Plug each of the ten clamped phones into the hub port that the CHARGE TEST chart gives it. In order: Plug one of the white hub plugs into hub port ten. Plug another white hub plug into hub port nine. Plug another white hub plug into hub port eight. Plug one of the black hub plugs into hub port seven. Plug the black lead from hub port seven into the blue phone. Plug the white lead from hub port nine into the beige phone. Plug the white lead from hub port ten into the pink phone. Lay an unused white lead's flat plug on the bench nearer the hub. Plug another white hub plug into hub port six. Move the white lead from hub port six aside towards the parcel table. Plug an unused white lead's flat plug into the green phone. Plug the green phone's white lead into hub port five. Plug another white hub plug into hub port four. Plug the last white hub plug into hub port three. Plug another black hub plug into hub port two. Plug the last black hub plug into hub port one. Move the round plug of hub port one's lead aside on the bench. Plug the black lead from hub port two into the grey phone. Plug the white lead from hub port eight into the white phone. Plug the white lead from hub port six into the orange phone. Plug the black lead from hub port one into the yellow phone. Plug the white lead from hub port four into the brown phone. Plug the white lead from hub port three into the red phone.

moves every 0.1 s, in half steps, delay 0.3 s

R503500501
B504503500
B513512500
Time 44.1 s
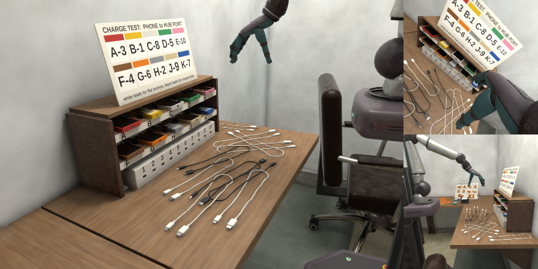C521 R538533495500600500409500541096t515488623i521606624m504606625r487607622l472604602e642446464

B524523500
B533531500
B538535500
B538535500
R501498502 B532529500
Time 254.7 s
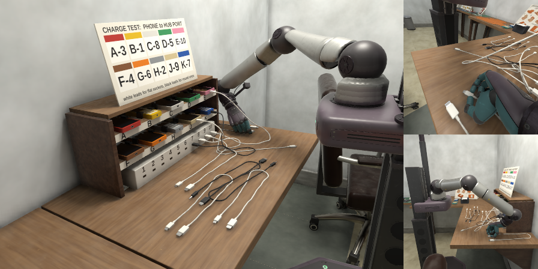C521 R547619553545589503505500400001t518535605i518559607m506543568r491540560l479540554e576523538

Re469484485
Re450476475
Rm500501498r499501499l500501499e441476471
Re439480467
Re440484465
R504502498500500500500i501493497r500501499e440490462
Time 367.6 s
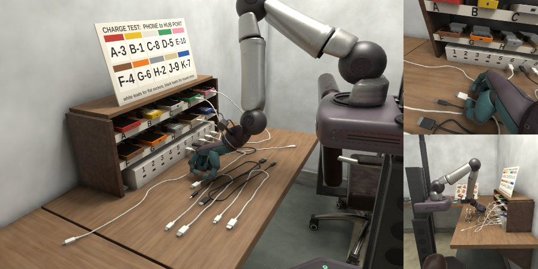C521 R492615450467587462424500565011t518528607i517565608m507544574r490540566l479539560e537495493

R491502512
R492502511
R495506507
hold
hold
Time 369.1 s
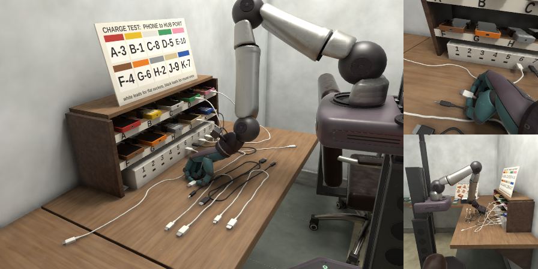C521 R489619451467587462424500565004t518532606i519559607m507544573r490540565l479539559e536498493

Ri501489495m500500497
Rm500500497r500500497
Ri502489494m500500497r500500497l500500498
hold
Rm500500497r500501497l500500498
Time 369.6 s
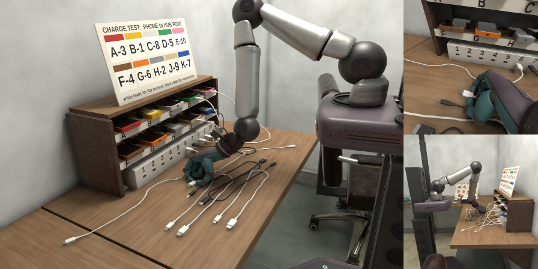C521 R489619450467586462424500565004t518533606i518559608m507544568r490540561l479540554e536498493

hold
hold
R506470506500510500500i501488494m500501498r499501499l500501499
R508438511500522500500
R511416524500544500500t500509496i500490495r499501499
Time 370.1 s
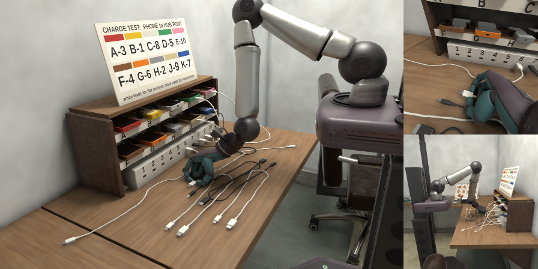C521 R489619450467587462424500565004t518533606i520559608m507544564r491541557l479540552e536498493

R513420536500564500500t501508496i500491495r500502499l500501499e525432462
R513440550500578500500t501509495i501490494
R513464561500582500500t501511495i502489494
R511484567500584500500t501511494i502488493
R512498568502586499500
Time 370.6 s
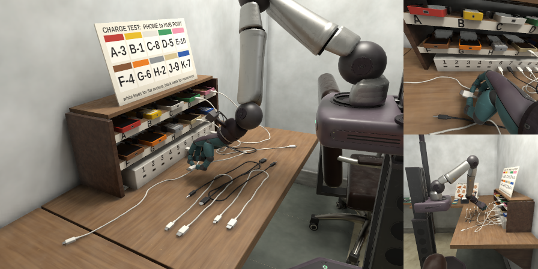C521 R490605457456586475451500587004t518533606i519559609m507545563r490543556l478542551e541485487

R511510569502586499500
R511518569502586499500
R500532566500584500500e468558508
R486540562500580500500e466570512
R466542555500560500500
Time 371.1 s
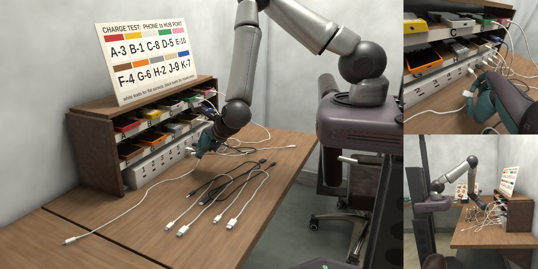C521 R492605475451586510519500598004t518533607i518559608m507545563r490543556l478542551e537488484

R455532547500538500500t500508496i502491495
R461518533t500507497i502492496
R475506521500506500500t500505498i501494497
R488502511
R493500508
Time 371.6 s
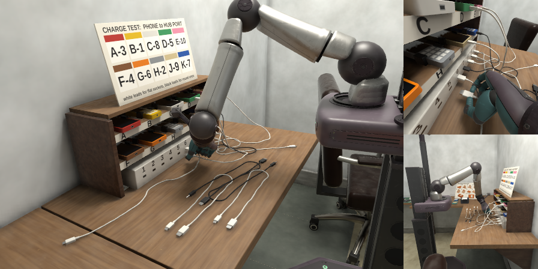C521 R485612485457587526552500585004t518533607i519559609m507545563r490543556l478542551e532500486

hold
hold
hold
R497498504
R492498507
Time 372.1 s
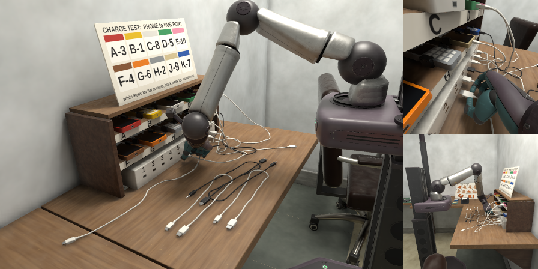C521 R483612487457587526552500585004t518533607i518559609m507545563r490543556l478542551e531501487

R490498508
R494498506
R496498505
R497498504
R496498505
R496498505
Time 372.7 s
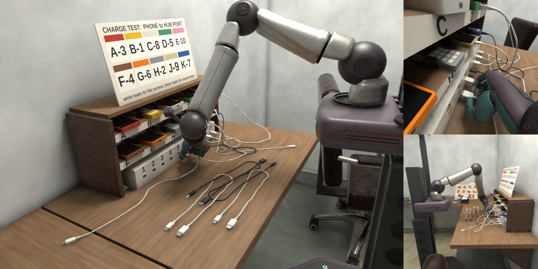C521 R481612488457587526552500585004t518533607i518559609m507545563r490543556l478542551e531501487

hold
Rt500506497i501493496
Rt501507496i502492495
Rt501508496i502491495
Rt501509496i502490495
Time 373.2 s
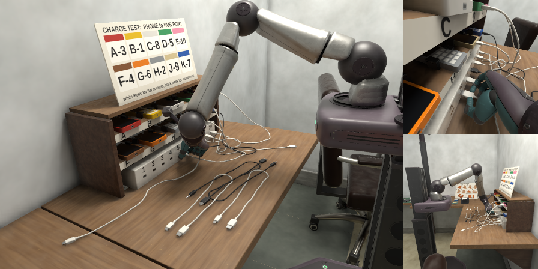C521 R480612488457587526552500585004t517533607i518559608m507545563r490543556l478542551e531502487

Rt501510495i502489494
Rt501511495i502488494
hold
Rt502514493i503486492l500500501
R500498500500502500500t503521488i504480487
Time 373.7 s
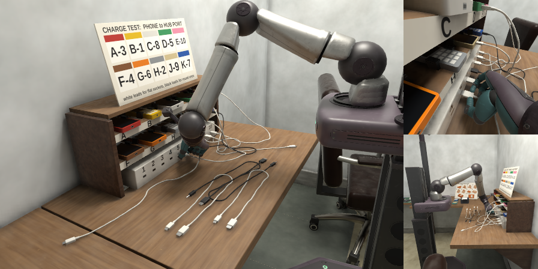C521 R480612488457587526552500585004t517533606i519559608m507545563r490543556l478542551e531502487

R498500501t503522487i505479486
R496500502500504500500t503522486i505478485
R495498503500506500500
R493498504500508500500
R493498504500508500500
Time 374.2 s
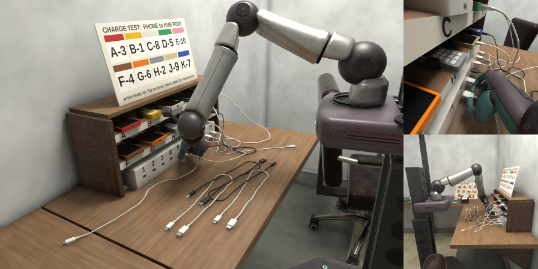C521 R480612488458587527554500584004t517533606i518559609m507545563r490543556l478542551e531502487

R491498505
R490498508501506502500
R489498508
R488498507499504503500
R489496508
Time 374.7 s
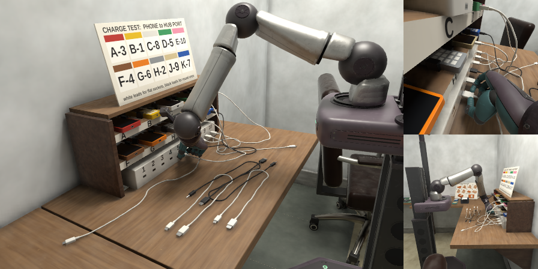C521 R479612489460587529558499582003t516534606i518560609m507545563r490543556l478542551e530503486

R487498509
R487498509500500500500
R485498510t507521488l501500500
R485498510
R485498510
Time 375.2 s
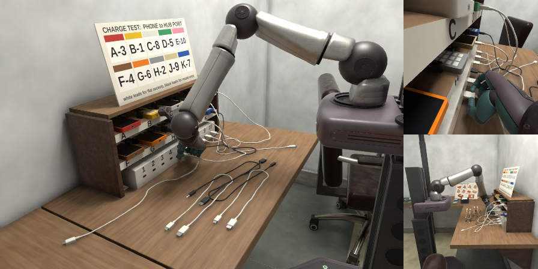C521 R478612489460587530560500580003t513534606i518560610m507545563r490543556l478542551e530504486

R485498510
R487498509
R489498508
hold
hold
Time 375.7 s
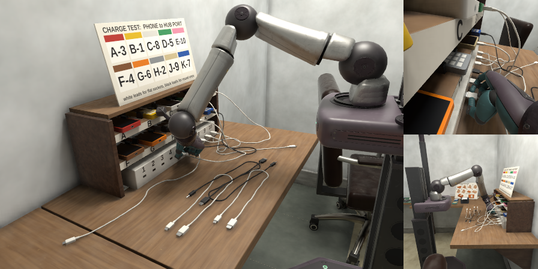C521 R477612490460587530560499580003t513534606i518560610m507545563r490543556l478542551e530505486

Rt508521488i505477483
hold
R501498502500500500500
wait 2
R501498502
R503498501
